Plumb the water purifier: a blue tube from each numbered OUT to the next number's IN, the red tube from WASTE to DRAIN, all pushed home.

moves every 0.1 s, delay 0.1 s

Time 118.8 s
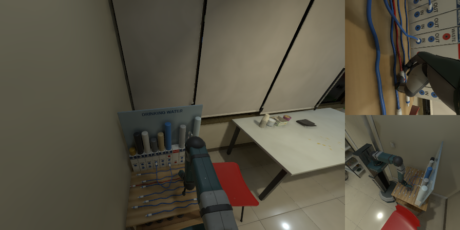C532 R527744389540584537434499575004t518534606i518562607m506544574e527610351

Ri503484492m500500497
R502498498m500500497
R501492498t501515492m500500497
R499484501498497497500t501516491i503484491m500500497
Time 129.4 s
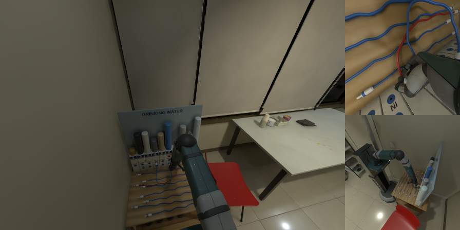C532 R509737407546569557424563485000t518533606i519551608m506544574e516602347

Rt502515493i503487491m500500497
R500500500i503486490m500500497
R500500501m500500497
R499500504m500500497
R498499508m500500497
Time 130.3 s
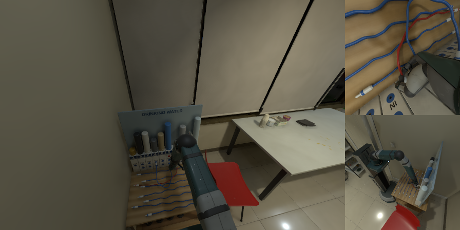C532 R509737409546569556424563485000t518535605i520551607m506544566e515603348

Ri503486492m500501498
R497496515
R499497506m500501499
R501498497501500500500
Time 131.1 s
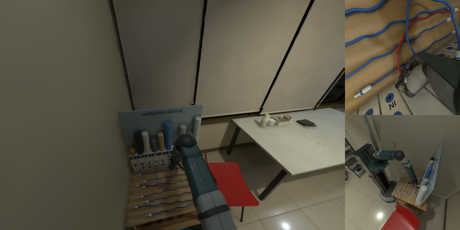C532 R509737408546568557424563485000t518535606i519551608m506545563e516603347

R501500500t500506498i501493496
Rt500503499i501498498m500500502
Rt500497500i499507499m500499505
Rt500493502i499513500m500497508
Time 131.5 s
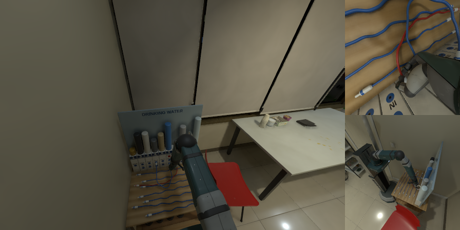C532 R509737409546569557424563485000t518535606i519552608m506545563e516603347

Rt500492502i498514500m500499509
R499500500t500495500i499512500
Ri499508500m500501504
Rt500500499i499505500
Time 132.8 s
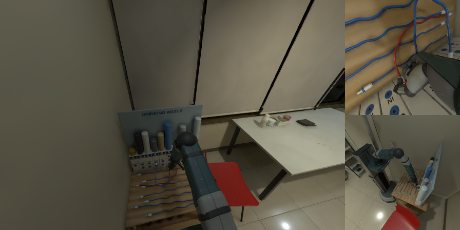C532 R508731405546569556423562486012t518528606i518566607m506544574e515596345

R468483472502530518500
R464489468500534522500i500499500
R462491466499535525500
R461491465499535527500
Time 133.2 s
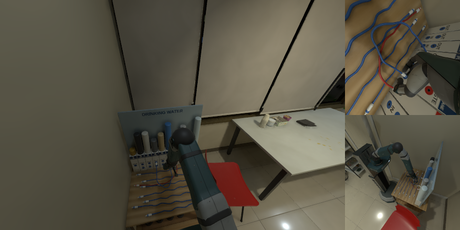C532 R497724394546580539411541521012t518528606i517566607m506544574e510587340

R461491465497534528500
R461493465495533529500
R461498465494532530500
R461505464493530531500
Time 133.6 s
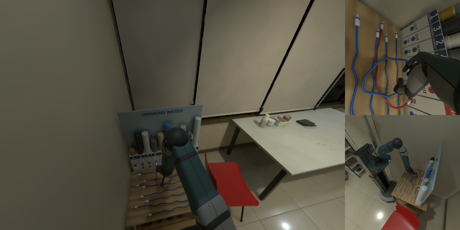C532 R480720379524596516424508564011t518528606i517566607m506544574e502582334

R462515465491529531500
R464523466489527531500
R466525469488524530500
R470522472489521528500
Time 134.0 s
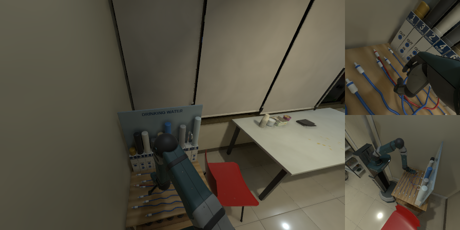C532 R462726363483598502458491590011t518528606i517566607m506544574e492590332

R475518477490517524500
R480515481491513519500
R485512486493509514500
R490508490495506510500
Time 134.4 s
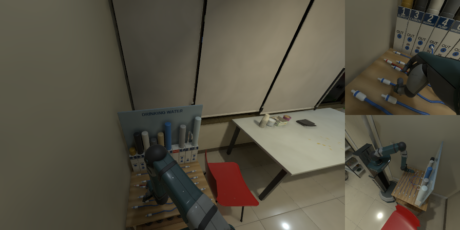C532 R450734353449586496486496599011t518528606i517566607m506544574e482603330

R495504494497503505500
hold
hold
R500500500
R499500500t500505500i500495500
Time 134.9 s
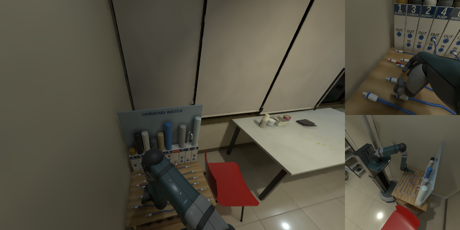C532 R447736350441581495491500600011t518528606i517566607m506544574e479607329

R495503499500499500500
R492507498500498500500
R489509498500498500500i500497500
R488510498500498500500t500501500
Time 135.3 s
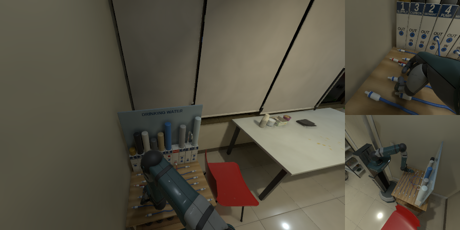C532 R445738350442581494490500599005t518533606i518561608m506544574e478609328

R491511498500498500500t500501500i500498500
R495510499t500499499
R498508500t500504497i501494497m500500498
R499506500t500501499i500498499m499500500
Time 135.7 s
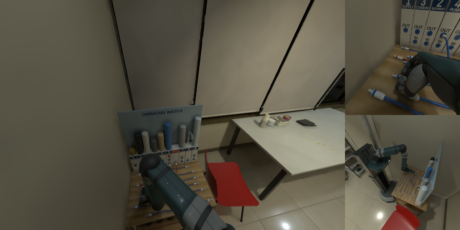C532 R441742349442581493487500599003t518533606i518559608m506544574e476613327

R499503502t501507498i501494497m500500498
R499501505t501505499m500500497
R499501508500501500500t500502500i500499500
R498501510m500500497
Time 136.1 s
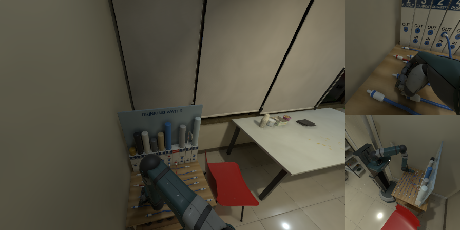C532 R441743351442581493488500599000t519539603i519554605m506543571e476615328

R498501509500501500500t498495504i499505503m500499503
R499501507t498494504
R500500504t498494505
Rt498494504m500501502
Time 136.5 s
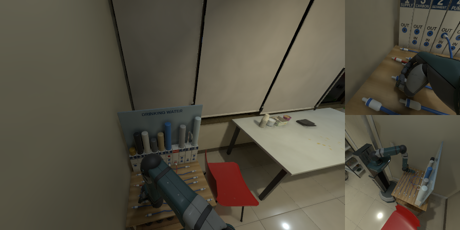C532 R440743354442581494489500599000t519537604i518558608m506542573e477614328

Rt498495504
R500500500t498495504
hold
Rt498496503
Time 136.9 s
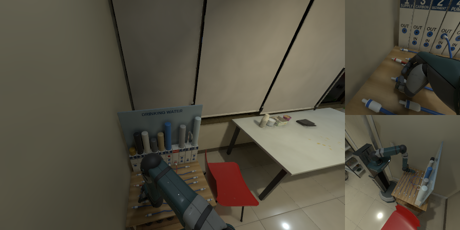C532 R440742354442581494489500599002t518534607i518559608m506543574e477614328

hold
hold
R501502501t498498502
R502502501500501500500
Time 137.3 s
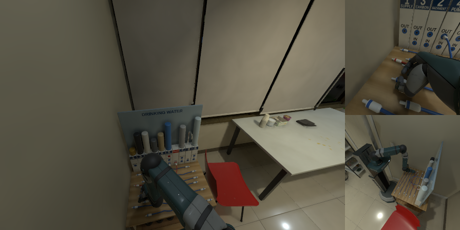C532 R440742354442581494489500599002t518534607i518559608m506543574e477613328

R505499502t497498501
R509496501500502500500t497499501
R513496501500502500500t498500500
R514497501500502500500t501502499
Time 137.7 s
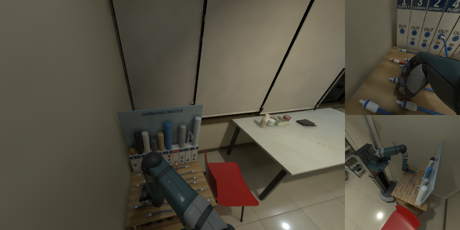C532 R442741354441581495491500600004t516532608i518559608m506543574e478612329

R512498501500502500500t502502498
R509499501500502500500t502502498
R506499501
hold
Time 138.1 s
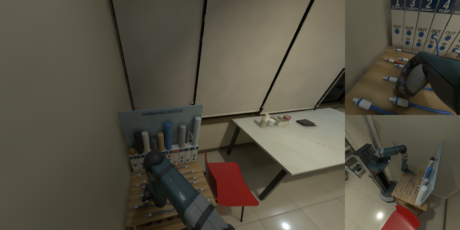C532 R447740355441581496494500600002t517534607i518559608m506543574e480612330

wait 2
Rt500496500i499505500
hold
Rt500496500
Ri500501500
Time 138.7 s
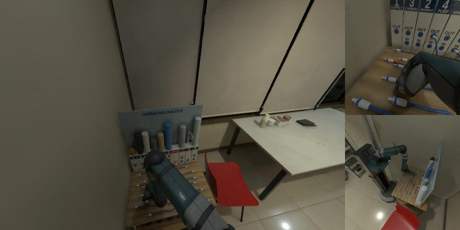C532 R447740355441581497494500600005t517532606i518562608m506543574e481611331

R498502499499500500500
R496506497496501500500
R495509497495501500500
R496511498497501500500
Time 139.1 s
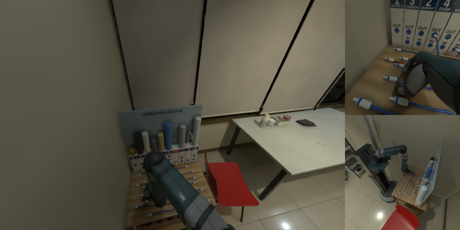C532 R446741354441581495494502600008t517531606i518564608m506543574e480612330

R498511499498500500500
R500509499
R500505500500500500500
hold
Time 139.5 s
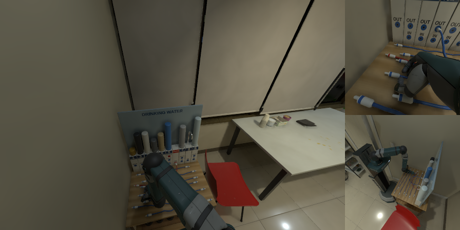C532 R445745354441581493495505600007t517531606i518563607m506543574e479615330

hold
Ri499502502
hold
Ri499503502
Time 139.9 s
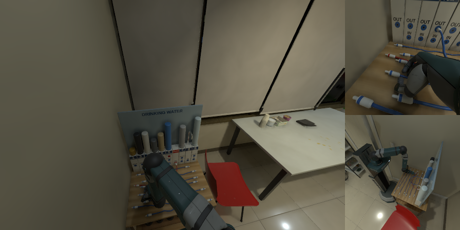C532 R445745354441581493495505600007t517531606i518562606m506543574e479615330

Rt500505500i500497501
hold
hold
Ri500496501
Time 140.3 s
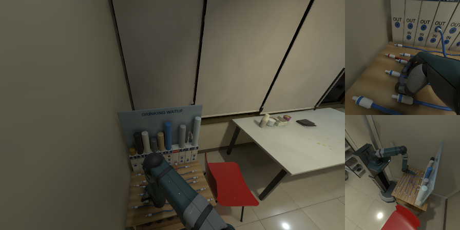C532 R445745354441581493495505600002t517534606i519560607m506543574e479615330

Rt500502500
Rt500497500i500497501
Ri500496501
hold
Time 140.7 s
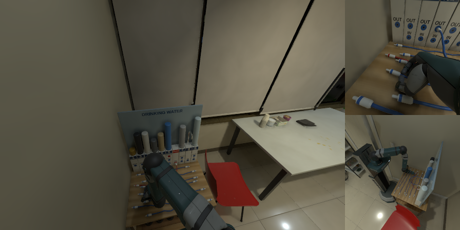C532 R445745354441581493495505600000t518535606i519557607m506543574e479615330

Ri500496501
Ri500496501
hold
Ri500497500
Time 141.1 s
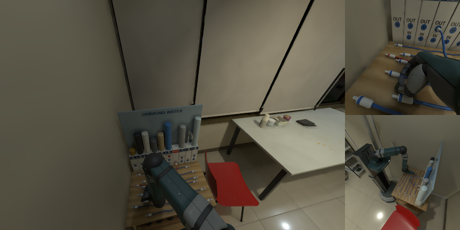C532 R445745354441581493495505600000t518532606i519552607m506543574e479615330

Rt500503499i500499499
Rt501509497i501494497m500500498
Rt501514494i502490494m500500497
Rt502514493i503488493m500500497
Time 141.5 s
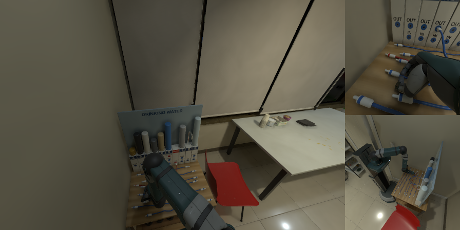C532 R445745354441581493495505600000t518534606i519551607m506543573e479615330

R501500499t502514492i503488492m500500497
R500496499m500500497
R502489498499501500500t501513493i502489493m500500497
R504481494497503501500t500508496i501493496m500500497
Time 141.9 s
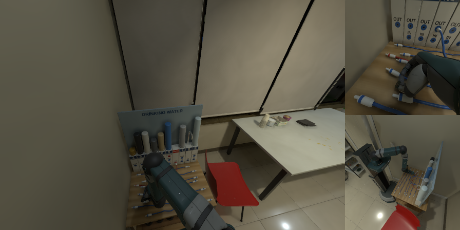C532 R445744353442581493495506600000t518535606i519551607m506544569e479615330

R513480488494506503500t500507497i501494497m500500497
R524485481490511504500m500500497
R537487478486516505500m500500497
R549486478484522506500t500509496i501492496m500500497
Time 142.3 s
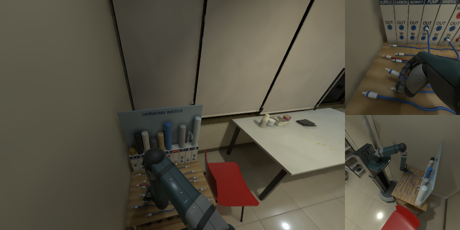C532 R453737347437577491507517598000t518535607i519551607m507544566e481607330

R554485488483528507500t501510495i502491495m500501498
R554485504482533507500t501512494i502489494
R546485522483534507500t501514493i502488492m500501499
R534486540485533507500t502515492i503487491
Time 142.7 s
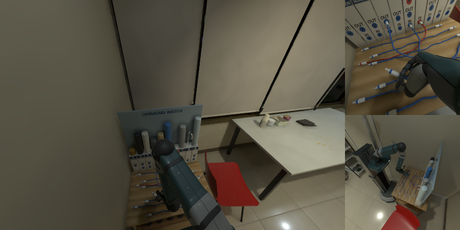C532 R475730345427569502543543579000t518535607i519550608m507544563e490599335

R521489553487530506500t502516491i503486490
R511495560488526505500
R504499562490523505500
R500500562491520505500
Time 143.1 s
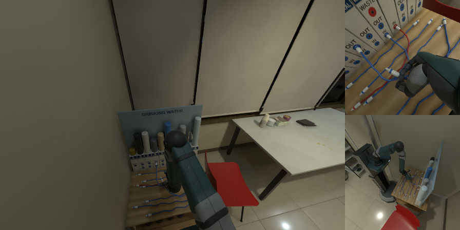C532 R482726368426564521565561546000t518535607i519550608m507545563e503589338

R498504555492517504500t502516491
R497512543493514503500
R498519529495510502500
R499523516497506501500
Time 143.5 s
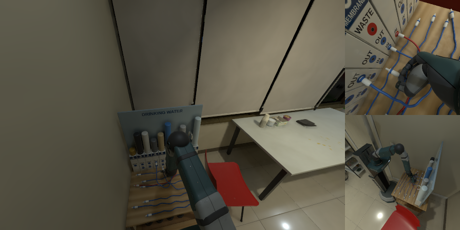C532 R480729388428562530569568524000t518535607i519550608m507545563e506592341

R500520509498504501500
R500511508t502515492i503488491
R500504508t501510495i502491495
Rt501508496i502493496
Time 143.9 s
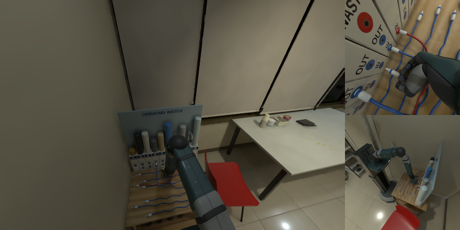C532 R479737394429563533570570517000t518535607i519550608m507545563e506601344

hold
hold
hold
hold
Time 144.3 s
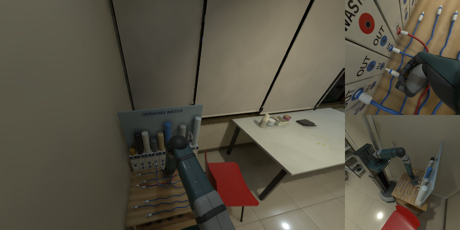C532 R479737395429563533570570517000t518535607i519550608m507545563e506601344

R499500499
hold
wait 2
R501500503
R502500505500499499500
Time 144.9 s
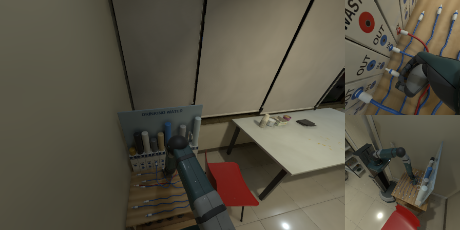C532 R479737395429563533570570517000t518535607i519550608m507545563e506601344

R502500506500498498500
R501500506500498499500
R500500505500499499500
R500500504t501510495i502492495
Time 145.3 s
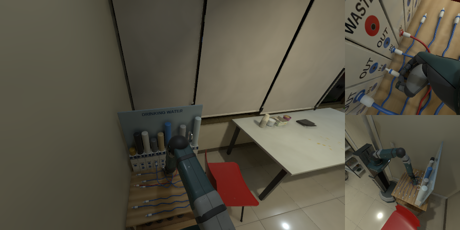C532 R480737397430564531570569518000t518535607i519550608m507545563e507602344

R500500504t501511494i502491494
R499499505t501509495i502493495
R498499505t501510494i502491494
R498499505t501512494i502490493
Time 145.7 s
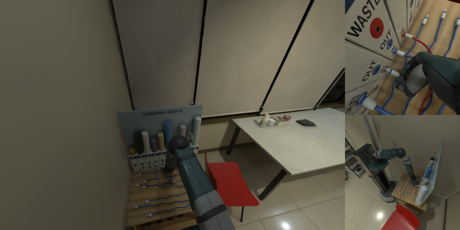C532 R480737398430564531571569518000t518535607i519550608m507545563e507602345

R498499507t501513493i502489492
R497499508t502515492i503488491
Rt502516491i503487490
Ri503486490
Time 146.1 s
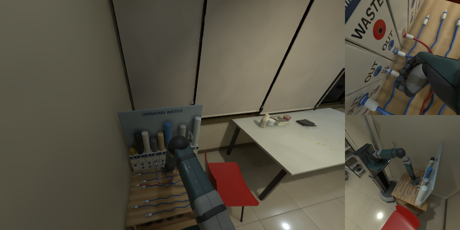C532 R480737400430564531571568518000t518535607i520550608m507545563e507603345

hold
hold
R497499507
R496499509501501501500
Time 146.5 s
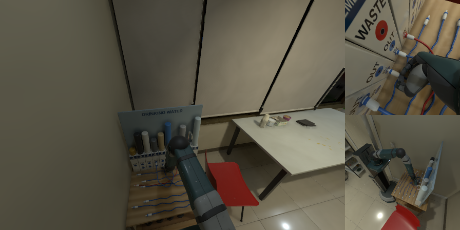C532 R479737400430564531571568518000t518535607i519550608m507545563e507603345

R495498513
R494497517
R493496520
R491496522t502516491
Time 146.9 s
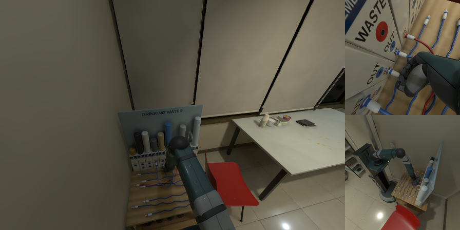C532 R479737402430564532571569517000t518535607i519550608m507545563e507603346

R492495519
R493495517
R496498509
R499500501
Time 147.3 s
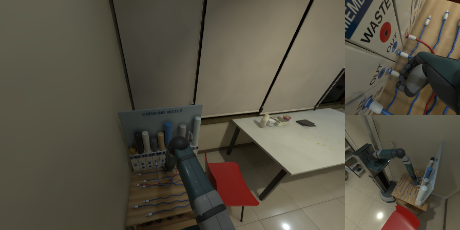C532 R479737403430564532571569517000t518535607i519550608m507545563e507604346

R499500499
R498500499
Rt502517490
hold
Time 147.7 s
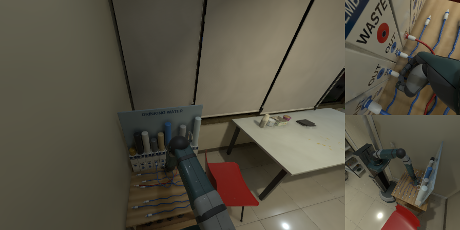C532 R480737401430563533570569518000t518535607i519550608m507545563e507603345

R500500500
hold
R500500500
hold
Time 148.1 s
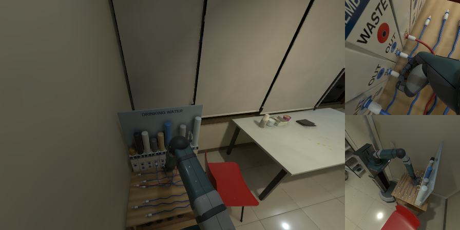C532 R480737401430563532570569518000t518535607i519550608m507545563e508603345

hold
R499500499t501513492i502491492m500500502
R498500499t500503496i500503497m500497504
Rt500495499i499513499m500499507
R498500499t500492501i498515500m500499509
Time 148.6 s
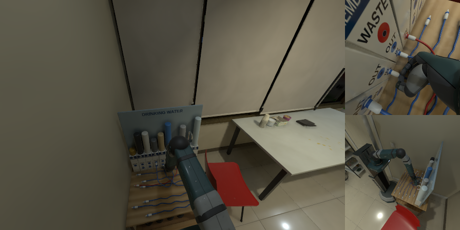C532 R479737401430563532570569518000t518535606i519552607m507543565e507603345

Rt500491501i498516501m500501507
Rt500496500i498513501
Rm500501502
Ri498507501
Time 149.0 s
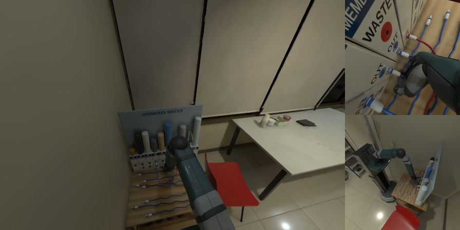C532 R479736402430563532570569519013t518527607i518566607m507544573e507603345

R502501497t500501500
hold
R502498496
R504494494i499504500
R507486491i499503500
R511478489501499499500
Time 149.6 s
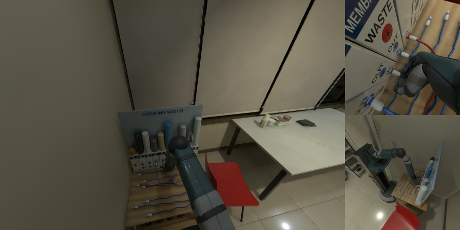C532 R479735401430564532570568519013t518528607i517568608m507544574e508602344

R518477489504491496500i499502501
R523481489507481491500i500501501
R533489487510472486500i500500501
R541499483512467482500i501497500
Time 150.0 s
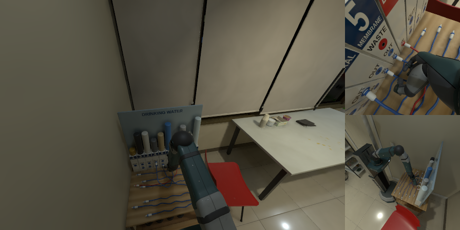C532 R485727396430566526571563532014t518528607i517570608m507544574e511593343

R544504481513466480500i501496499
R543504481513466478500
R543504481512467476500
R543504481511468475500
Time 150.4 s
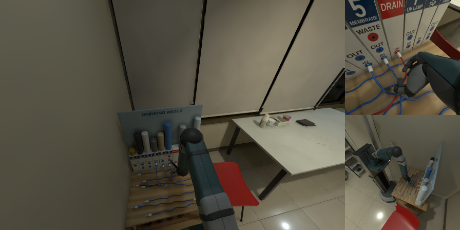C532 R504728388444582508558533574012t518528607i518566608m507544574e521590345

R543504481511468473500
R542504482510469472500
R541504482509470471500
R541504481508471469500
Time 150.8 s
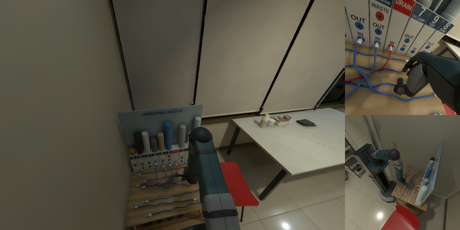C532 R523730380478597503524502597012t518528607i518566608m507544574e532591346

R541504481506472468500
R541504481505473467500
R538504483505476469500
R534504484504479471500
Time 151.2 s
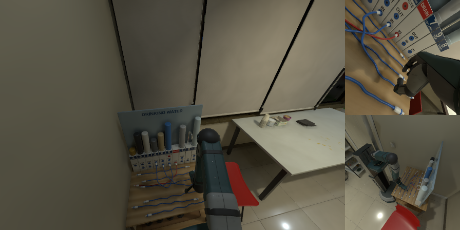C532 R542732372521597513479491597012t518528607i518566608m507544574e541595348

R529503487502483475500
R525503489501486479500
R519502491500490484500
R513502494500493488500
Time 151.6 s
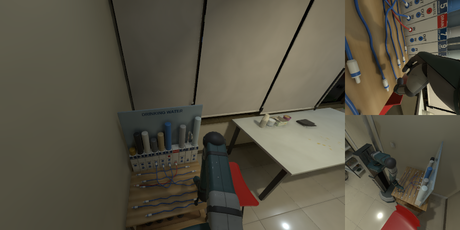C532 R555733367550583526453500588012t518528607i518566608m507544574e549601349

R507501497500496493500
hold
hold
R501500500
